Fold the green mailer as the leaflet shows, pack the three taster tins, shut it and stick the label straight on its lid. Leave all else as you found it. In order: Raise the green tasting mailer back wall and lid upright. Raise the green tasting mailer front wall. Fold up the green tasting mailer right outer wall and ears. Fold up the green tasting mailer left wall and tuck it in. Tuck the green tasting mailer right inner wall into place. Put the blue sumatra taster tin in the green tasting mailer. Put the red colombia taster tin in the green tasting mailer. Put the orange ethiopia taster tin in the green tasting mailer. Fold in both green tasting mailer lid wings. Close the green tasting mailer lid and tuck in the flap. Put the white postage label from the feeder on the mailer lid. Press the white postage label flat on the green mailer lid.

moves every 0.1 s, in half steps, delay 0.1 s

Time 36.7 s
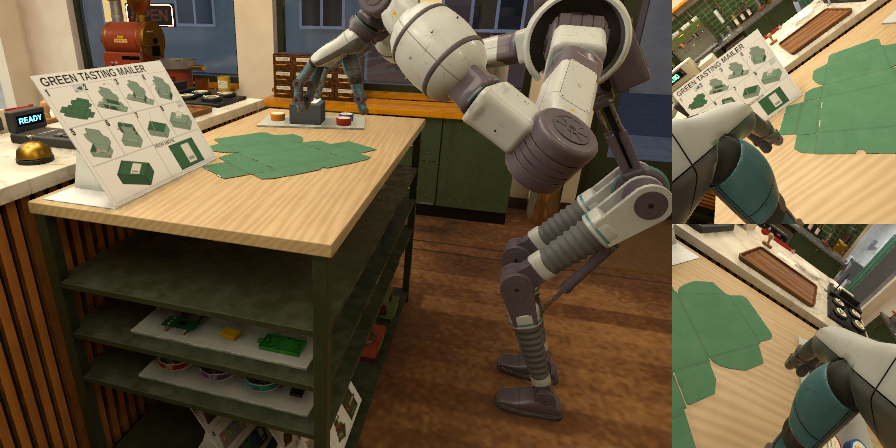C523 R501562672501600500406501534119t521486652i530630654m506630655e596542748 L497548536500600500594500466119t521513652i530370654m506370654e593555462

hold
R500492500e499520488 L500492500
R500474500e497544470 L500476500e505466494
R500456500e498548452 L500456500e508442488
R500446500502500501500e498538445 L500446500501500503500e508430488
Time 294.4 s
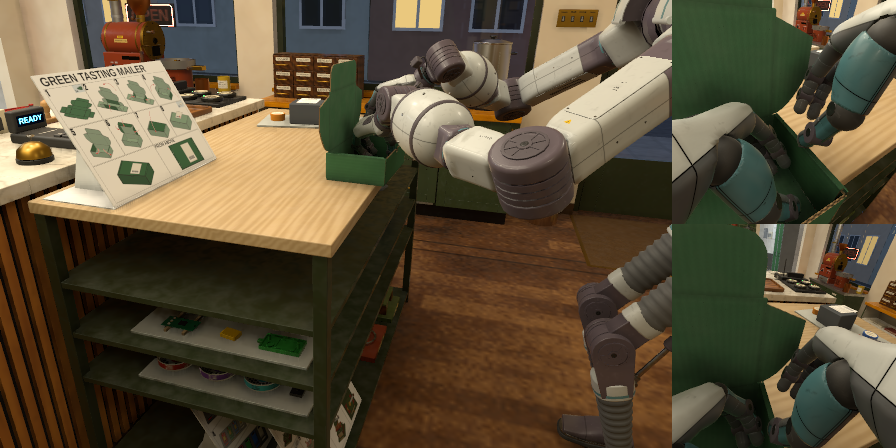C523 R529573602463592487441488580036t521530653i529587654m506587654e642563665 L530588588530582549583502444037t521471654i529414654m505413654e577558439

Rt500495501
Li502497501
Rt500494501
Li502496501
Rt500494502 Li502496501
hold
Rt500493502 L504504509i502495501
R498516499 L504504511
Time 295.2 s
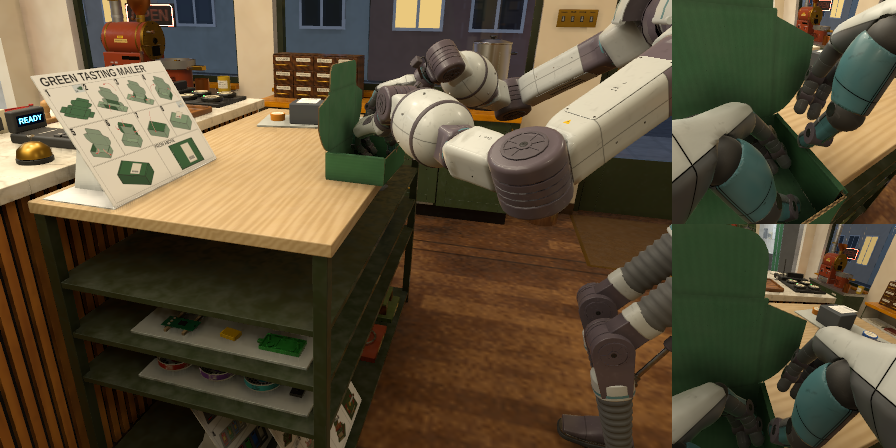C523 R529573602463592487441488580036t521531653i529587654m506587654e642563666 L530589588530582549583502445037t521471654i529415654m506413654e576558440

L504504513
R496514498t500492501 Li502495501
L504502509
Rt501491501 Li502494501m499501500
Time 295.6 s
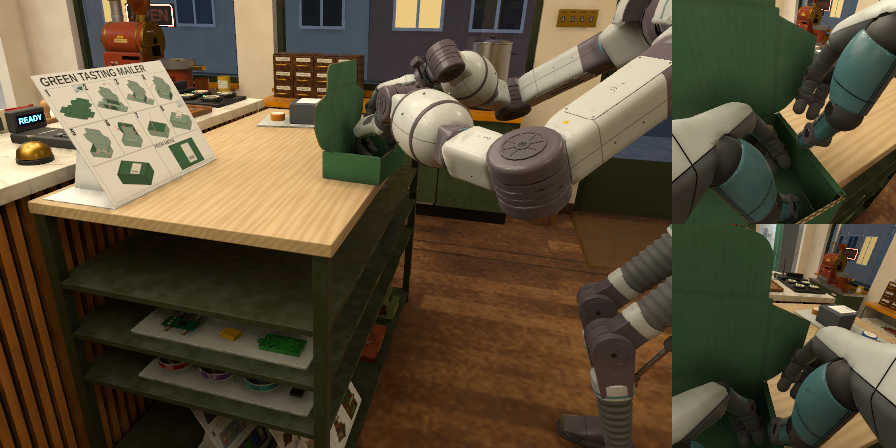C523 R529573602463592487441488580036t520531653i529587654m506587654e642563666 L530589589530582548583502445037t521471654i530414654m506413654e576558440

Rt502491501
hold
Rt503491501
hold
Rt504490501 Li502494501
Li502493501
hold
R499516497
R499520497t504491502
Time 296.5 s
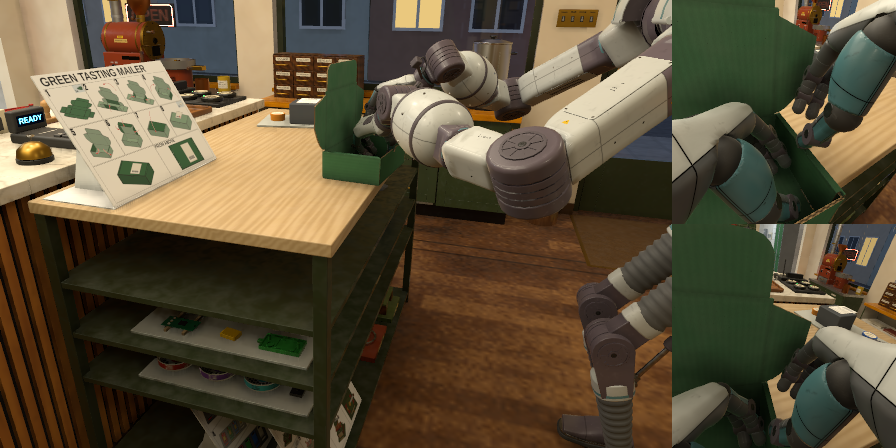C523 R529573602463592487441487580037t520530653i529587654m506587654e642563666 L530589589530582548583502445037t521471654i530414654m506413654e576558440

R499526497
R496530498t504490502 L502504505
R496532498 Lm499502500
R495532497 L500506504
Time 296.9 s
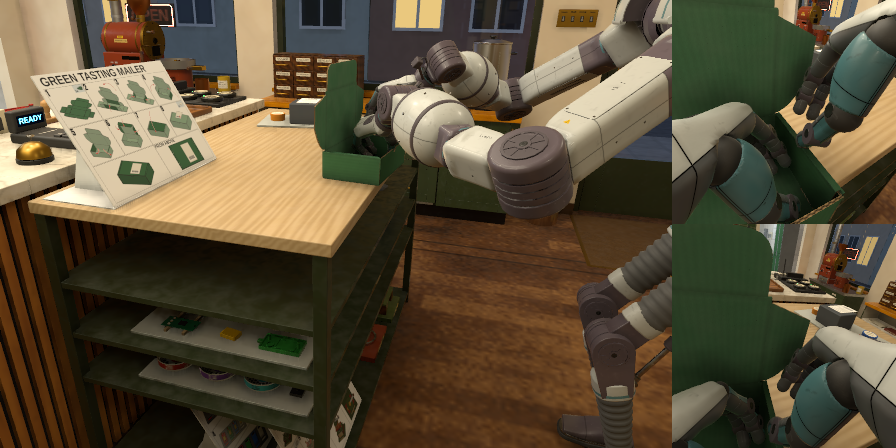C523 R530574602463592487441488580035t522531653i529587654m506587654e643563666 L530589588530582548583502445038t521471654i530413655m506413654e576558440

Li501494501m500502501
Rt501488502
Li501495501
Rt500487502
Lm500501500
hold
Rt499486502 Li501496501
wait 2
Rt499485502
L498508504i501497500m500500499
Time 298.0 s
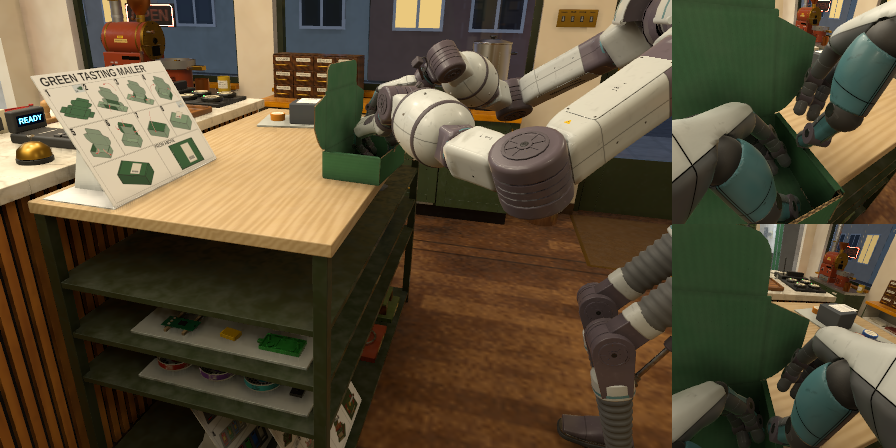C523 R530574602463592486441488580035t523532653i529587654m506587654e643563666 L530589588530582549583503444038t521471654i530412655m506414655e576558440

Rt498485502
Rt498484502 L497508501
hold
L496506498i501498501
Rt497484502 L496504496i501499501
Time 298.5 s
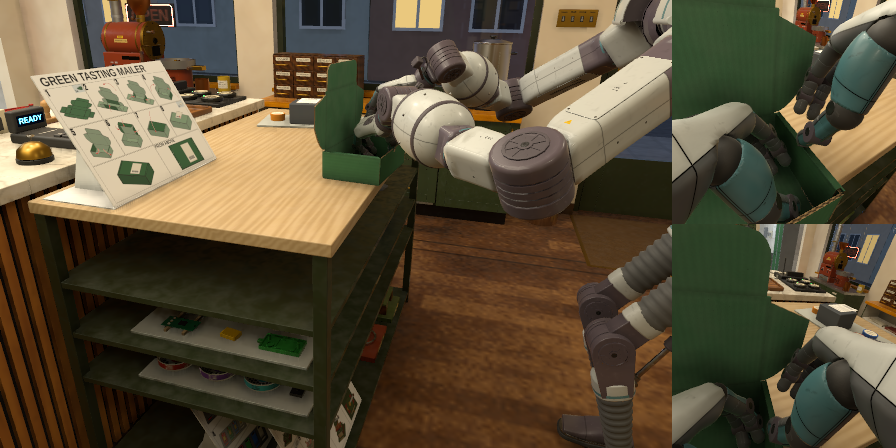C523 R530574602463592486441488580035t523531653i529587654m506587654e643563666 L530589588530582549583502444038t521471654i530411655m506413654e577558440

L493502492
Li500501500
Rt497484501 Li499503499
Rt496484501
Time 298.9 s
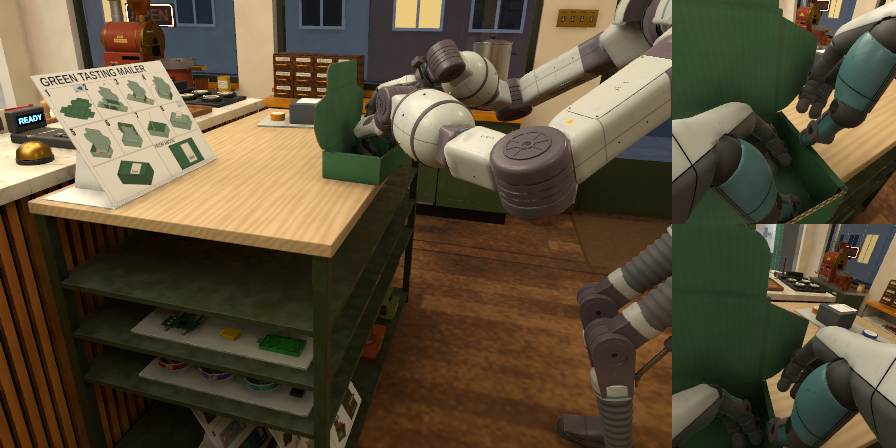C523 R530574602463592486441488580036t522531653i529587654m506587654e643563666 L530589587531582548583502444038t521471653i531411655m506413654e577558439

hold
Rt496484502
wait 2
R495524497e502502501
R495516497
R496508496
R498502495 Lm500499501
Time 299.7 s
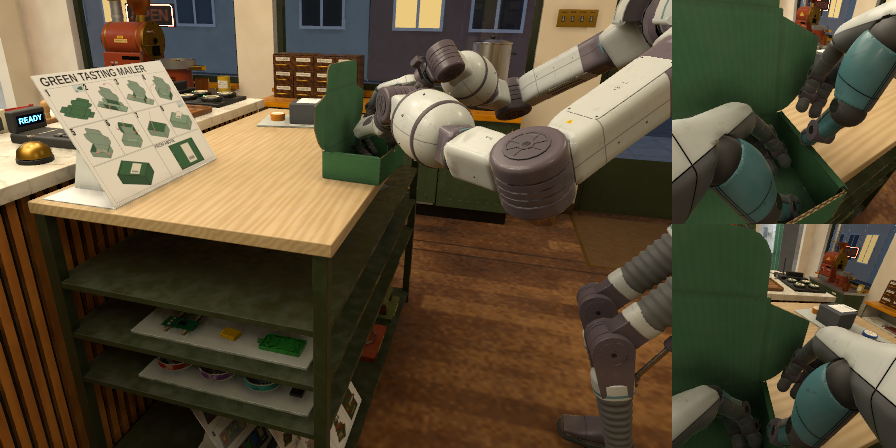C523 R529573603463592486441488580037t521529653i529587654m506587654e642562666 L530589587531582548583502444037t521471653i530413655m506414654e577558439

R500490496t497486501
R503478499t498489500
R509462509t500499499e496482512 Lm500498501
R513454518t502511499e502476519
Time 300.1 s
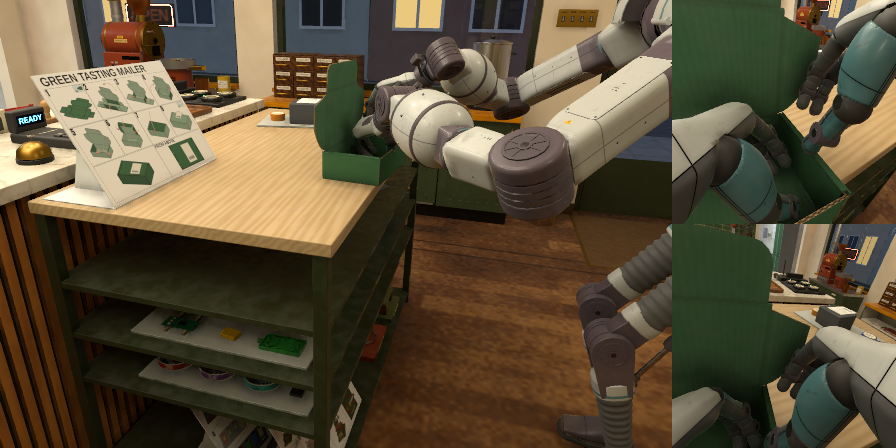C523 R529571602463592487441488580051t518516655i529587654m506587654e641562666 L529589587531582548583502444037t521471653i530413655m506414654e577558439

R512466517t503513499
hold
hold
hold
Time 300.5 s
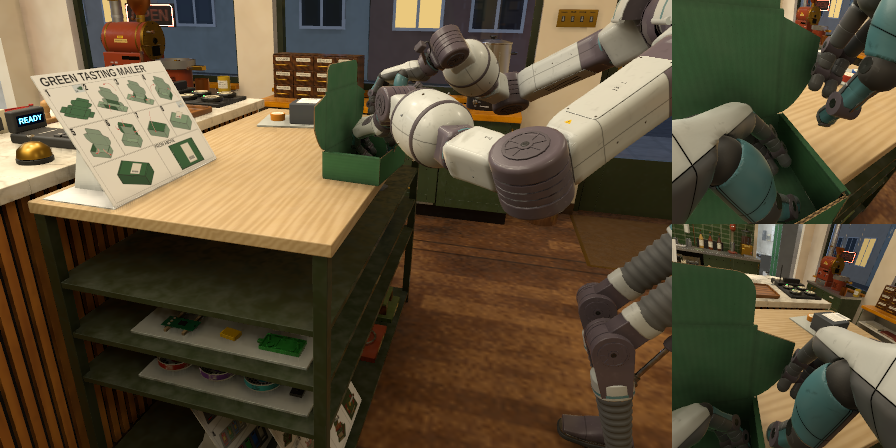C523 R531564605463592488442487580039t521527653i529587654m506587654e642559668 L529589587531582548583502444038t521471654i530413655m506413655e577558439

Rt500501500 Lm499499500
hold
hold
R503500499
hold
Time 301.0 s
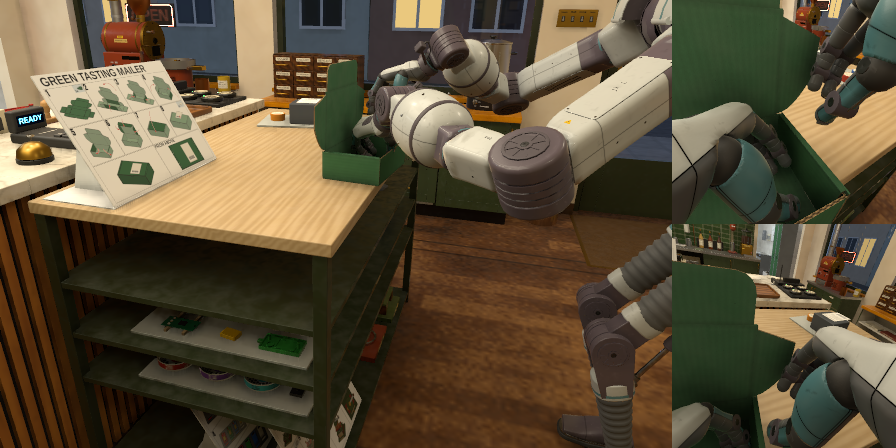C523 R531564605463592488442487580038t521529653i529587654m506587654e642559668 L529589587531582548583502444038t521471654i530413655m505413654e577558439

hold
hold
R508496506504486496500t500498500i500503500m500502500 L495500493498512508500t500501500i500499500m500498500
R519492512508472493500t500495500i500506500m500506500 L492496485495524518500t500505500i500495500m500493500
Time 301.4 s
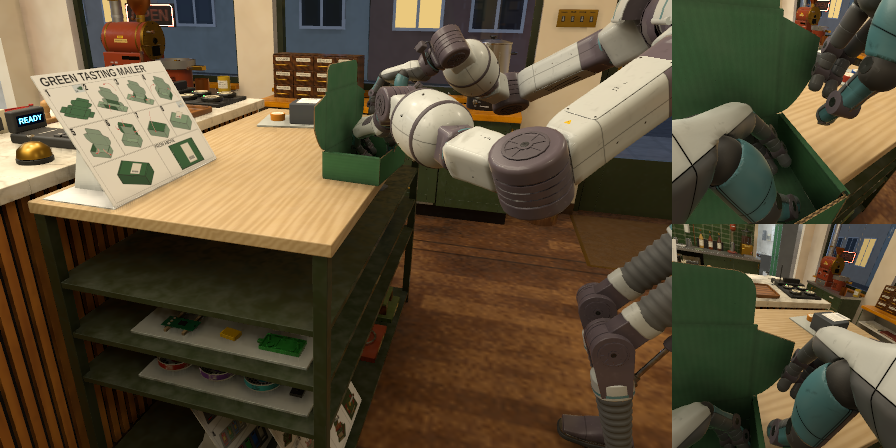C523 R532564604463592488441487580038t521529653i529587654m506587654e642559668 L530589587531582548582502443038t521471654i530413655m505413654e577558439

R524486514512464490500t500491500i500509500m500509500 L489492481493530523500t500508500i500492500m500489500
R527486514512462490500t500489500i500510500m500510500 L492492485493532523500t500508500i500492500m500492500
R525486513512462490500i500508500m500508500e537460543 L490494484494532521500m500497500
R524490514510464489500e537460541 L488494485494532521500
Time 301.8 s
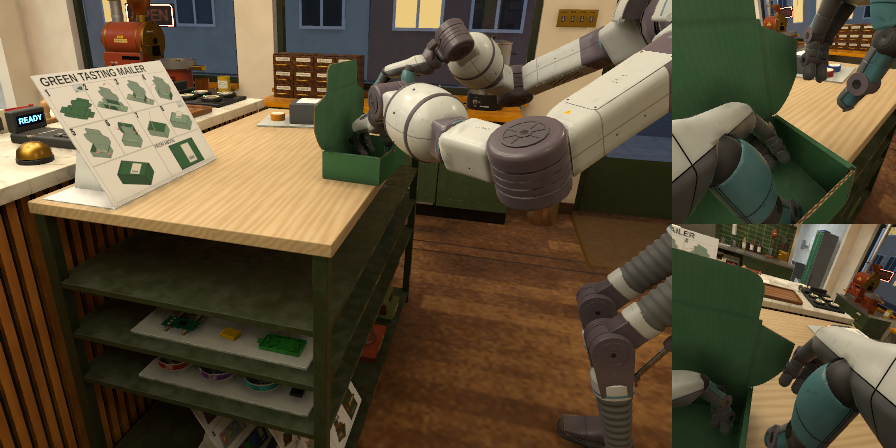C523 R537562607472595488422485561058t521519653i530597654m506597654e647553675 L528588583526589538567511427054t521479654i530405655m505403654e575553437

R522488514510464489500e533462537 L488494487494530521500
R525488513510462489500 L492498489494530521500
R525488513510462489500 L491498491493530523500
R525486513510462489500 L490496493493532523500
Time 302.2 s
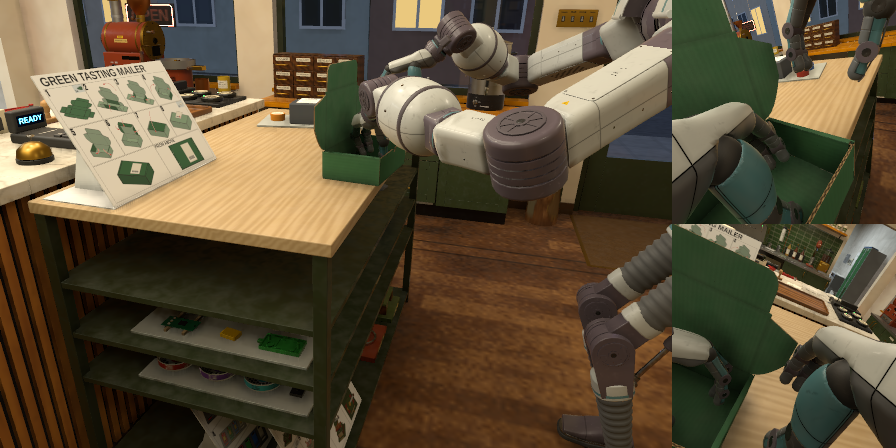C523 R542560610482598490408488538064t521516653i530600654m506600654e654546683 L525587580519594529548517414056t521480654i530404655m505403654e573549437

R523486512510464489500 L489498495494532521500e486482511
R525488513510464489500 L489498495494532521500
R525490513510464489500 L488500494494530521500
R523486512510464489500 L489498495494530521500
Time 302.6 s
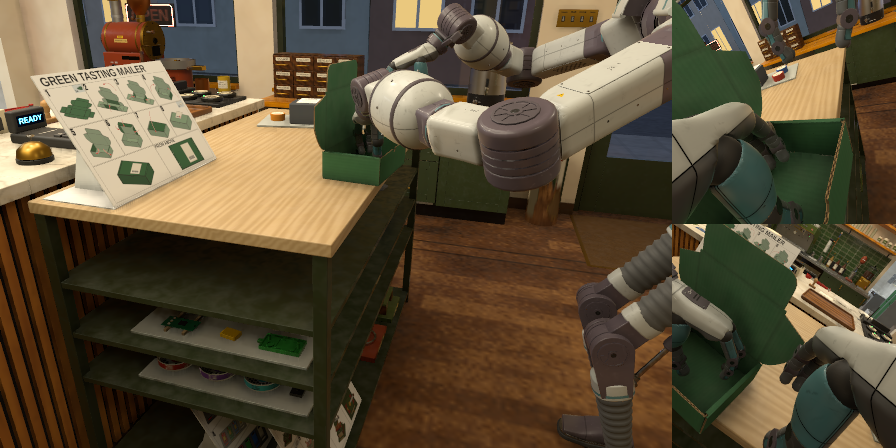C523 R548558612492599494401493513064t521516653i530600654m506601654e658540688 L523587578509597521524519405056t521480654i530404655m505403654e570546439

R523488512510464489500e516466517 L490500493491530522500
R521490511509466491500 L488502492493530523500
R514492507505478494500 L488502492493530523500
L489502495494530521500
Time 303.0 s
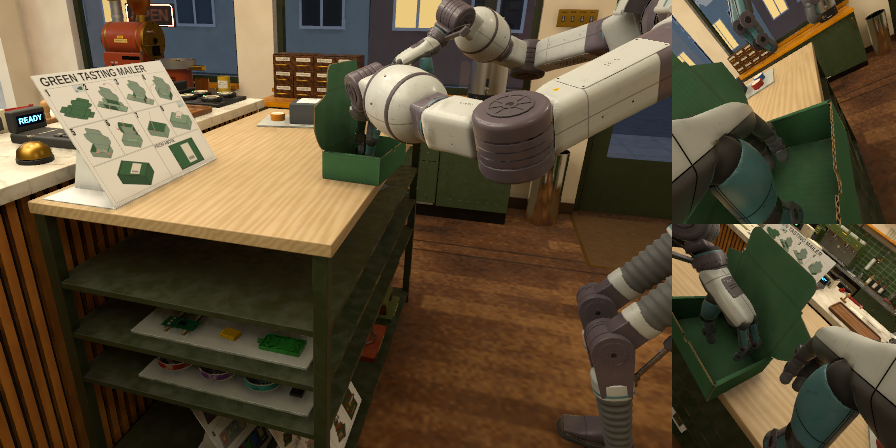C523 R552555615499600500401499488064t521516653i530600654m506601654e662533691 L520587577497599516501516401056t521480654i530404655m505403654e569544442

L488498494492532521500
R499500502500500500500 L488500494492532521500
R500500500 L488500492493530523500
L490502493493530523500
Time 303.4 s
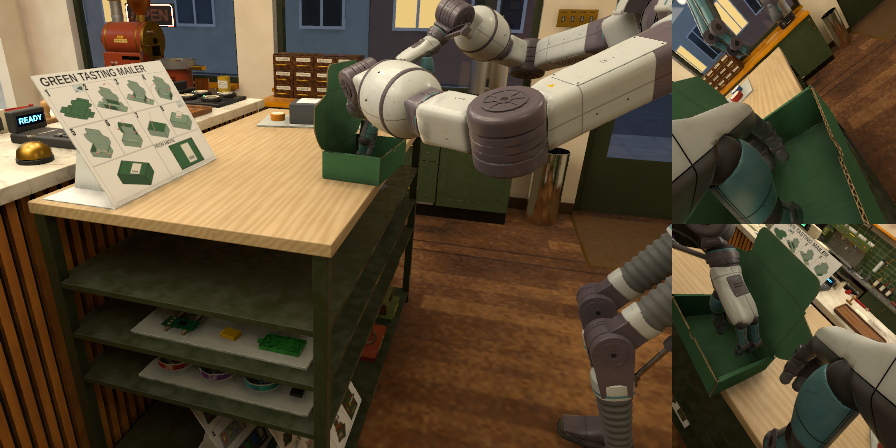C523 R553555615500600500401500487064t521516653i530600654m506601654e662533691 L517587575486598513477509403056t521480654i530404655m505403654e567543444

L487500491493530523500
L487500491494530521500e491484509
L487500491494530521500
L488500492492528521500
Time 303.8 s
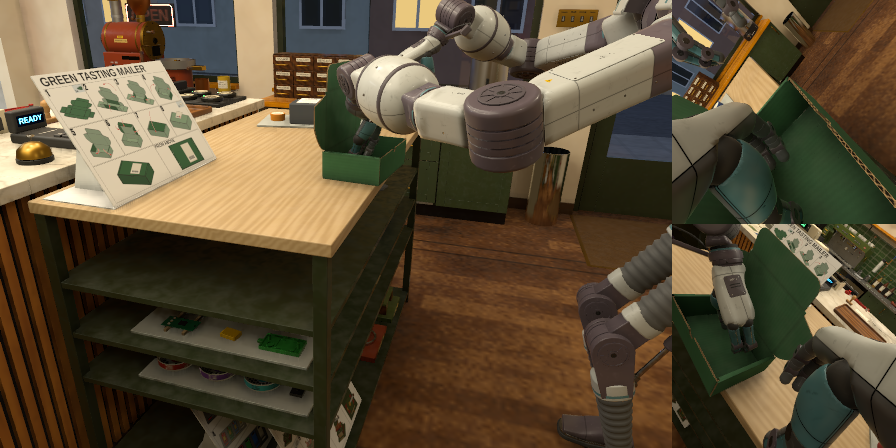C523 R553555615500600500401500487064t521516653i530600654m506601654e662533691 L514586573472595513456500410056t521480654i530404655m505403654e566541446

L494502495495518513500
L498500499497508505500
hold
hold
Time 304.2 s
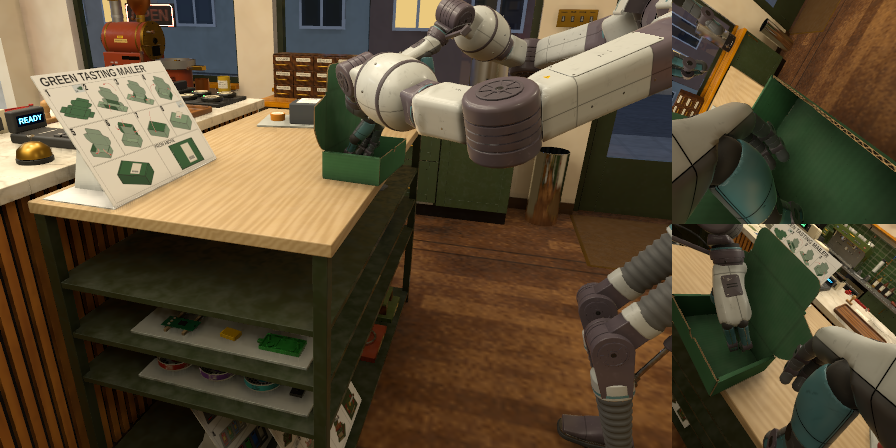C523 R553555615500600500401500487064t521516653i530600654m506601654e662533691 L512587573466593514446493416056t521480654i530404655m505403654e565539447

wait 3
L503498499
L503496499
L503496499
hold
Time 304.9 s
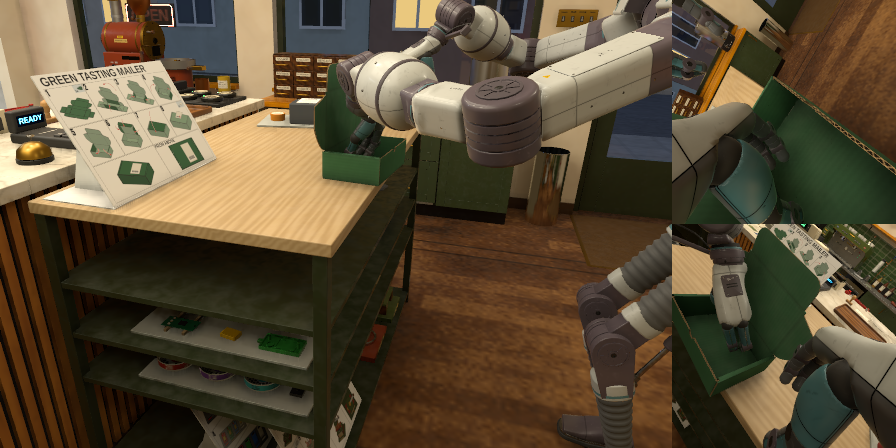C523 R553555615500600500401500487064t521516653i530600654m506601654e662533691 L513586572466593513446493416056t521480654i530404655m505403654e565539447

hold
hold
L479502510
R496500500499502502500t500503500i500498500m500499500 L460504518
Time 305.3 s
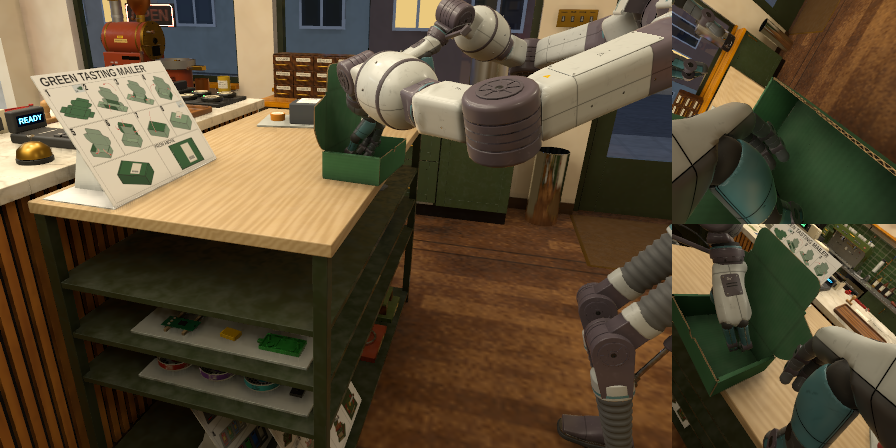C523 R553555615500600500401500487064t521516653i530600654m506601654e662533691 L513586572466593513446493416056t521480654i530404655m505403654e565539447

R475504501496514504500t500507500i500495500m500495500 L455502518500498500500
R453508503490526506500t500510500i500492500m500492500 L463502511500496500500
R441508502489532508500t500510500i500490500m500490500 L463502506500492500500
R440506499488534510500t500504500i500495500m500495500 L459502506500490500500e492494521
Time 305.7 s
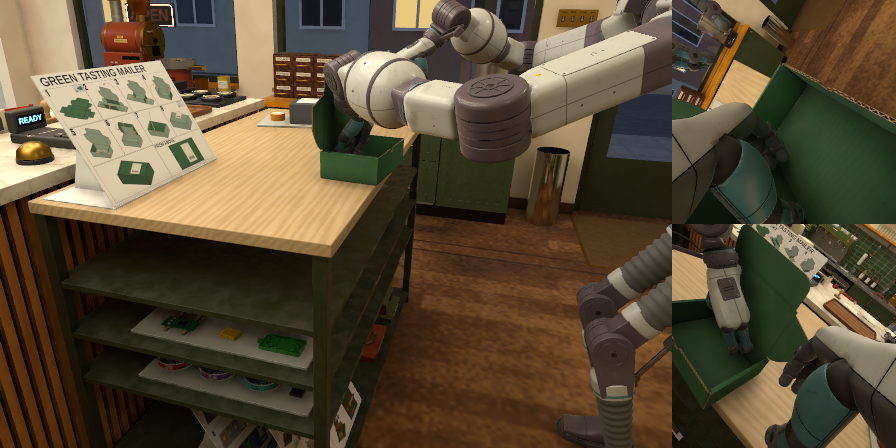C523 R547556615496600496400496499050t521524653i530594654m506594654e660535690 L505586576467593513448493415056t521480654i530404655m505403654e563539453

R442506500488536510500t500503500i500495500m500496500 L453500508499490502500e491490522
R441506502488536510500t500500499i500499500m499500500 L456500511501490503500e491490522
R441506502489536512500t501508498i500494499m500497499 L464500509501492503500
R442508500489534512500t500501500i500498500m500498500 L479502503500494500500
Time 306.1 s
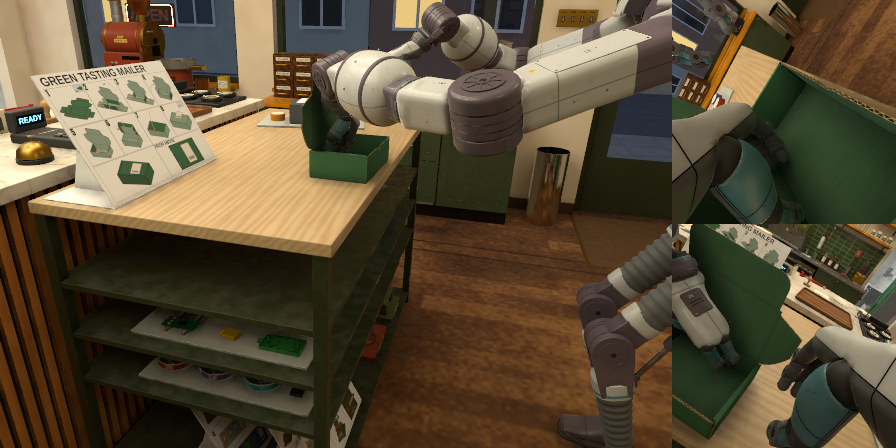C523 R534557615489599490403491523041t521528653i529588654m506590654e653540685 L496586577466593511454493412056t521480654i530404655m505403654e561537457

R445508497490534511500t500503500i500498500m500499500e463524470 L501498498
R445508497490536511500t500508499i500494499m500497500e461522467 L516496495
R449510494490536511500t500499500i500501500m500499500e462524465 L516496495
R454516490488534510500t500502500i500498500m500499500 L508498497
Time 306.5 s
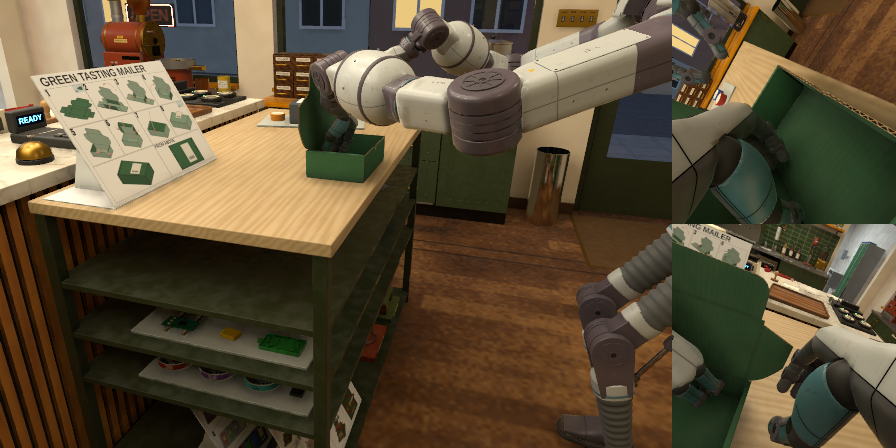C523 R522558614479597486413488547030t522534652i529583654m506587654e645545679 L496586577465593510455493411056t521480654i530404655m505403654e561537458

R460524482488534510500t500494501i500504501m500500501
R466532474490536511500
R474536467490536511500
R479536467490532511500
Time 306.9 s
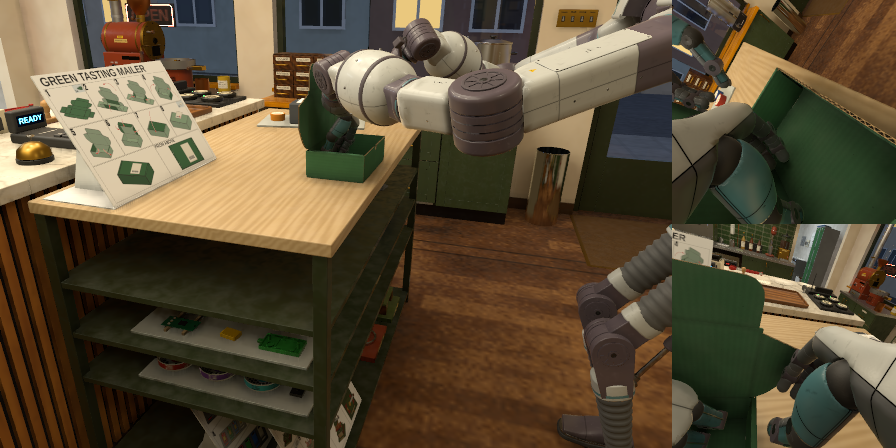C523 R514563611469594484427487568036t522530653i529586655m506587655e638552670 L496586577465593510455493411056t521480654i530404655m505403654e561537457

R487522478494522508500
R496510491
hold
hold
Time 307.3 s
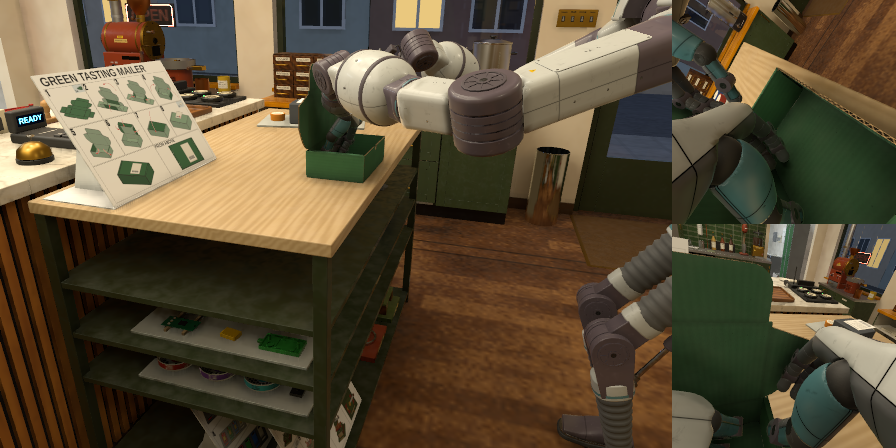C523 R512567607463592485437487577037t522529653i529586655m506587655e634558663 L496586577465593510455493411056t521480654i530404655m505403654e561537457

hold
R504518502e506500505
R507534504
R507540504
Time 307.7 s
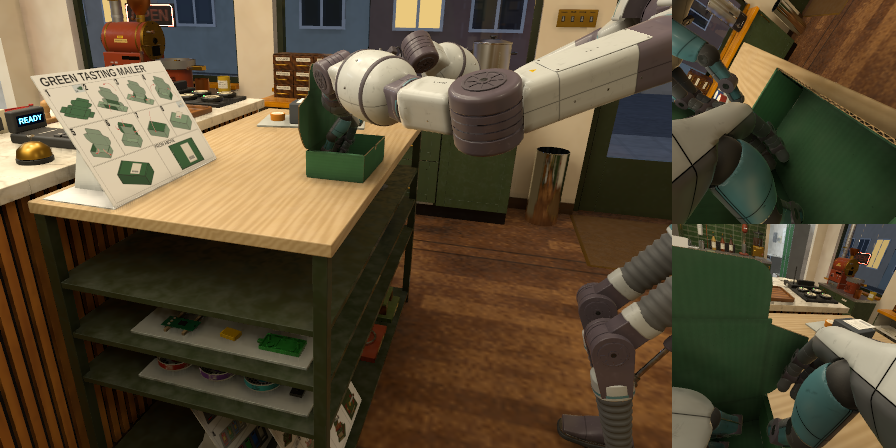C523 R512569607463592485437487577037t522529653i529586655m506587655e635558664 L496586576465593510455493411056t521480654i530404655m505403654e561537457

R504532502
R500526500
R500524500
R497524501501500498500t498499501
